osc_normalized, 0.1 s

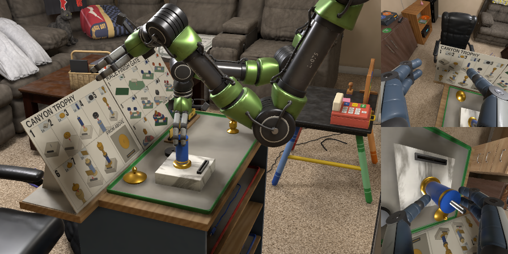R 542 88 925, -15 51 -85, -22 82 53, 54, tips 0 -36 146, 12 35 147, -12 35 147. L 648 320 1228, 81 14 -57, 17 -98 0, 87, tips 0 53 146, 12 -51 147, -12 -52 147. Base. Camera -16 1388 1614, 34 -84 -41, -93 -37 -1

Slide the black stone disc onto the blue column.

[0.005, 0.003, 0.001, 0.000, -0.002, 0.335, 0.14, 0.000, 0.000, 0.000, 0.000, 0.000, 0.000, 0.000, 0.000, 0.000, 0.000, 0.000, 0.000, 0.000, 0.000, 0.000, -0.39, 0.000, 0.000, 0.000, 0.000, 0.000, 0.000, 0.000, 0.000, 0.000, 0.000, 0.000, 0.000]
